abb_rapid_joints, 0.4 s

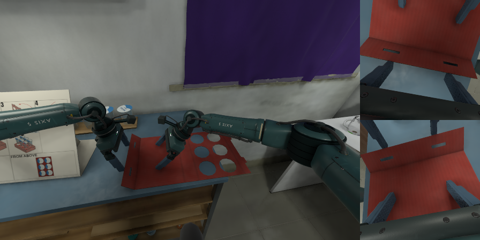R joints 80 12 -95 75 -67 51 -51, 472 113 777, -13 64 -76, 98 21 0, 109. L joints 92 60 -100 108 -85 73 -32, 443 240 798, 4 -20 -98, -98 -21 1, 110. Torso joints 263. Base. Camera 114 6 1207, 81 5 -58, 7 -100 0
T_ROB_R: MoveAbsJ [80.0,12.2,-94.7,74.8,-66.6,51.5,-51.5], vmax, fine, tool0;
T_ROB_R: g_MoveTo 109.4;
T_ROB_L: MoveAbsJ [92.2,59.8,-99.8,107.6,-84.9,72.6,-31.6], vmax, fine, tool0;
T_ROB_L: g_MoveTo 109.9;
Set_torso [263.4];
Set_base [0.0,0.0,0.0];

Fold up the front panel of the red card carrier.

T_ROB_R: MoveAbsJ [79.1,11.3,-95.4,74.1,-67.1,50.9,-51.5], vmax, fine, tool0;
T_ROB_R: g_MoveTo 109.5;
T_ROB_L: MoveAbsJ [84.9,64.6,-94.4,107.8,-74.2,56.9,-41.7], vmax, fine, tool0;
T_ROB_L: g_MoveTo 110.0;
Set_torso [262.4];
Set_base [0.1,-0.3,-0.1];
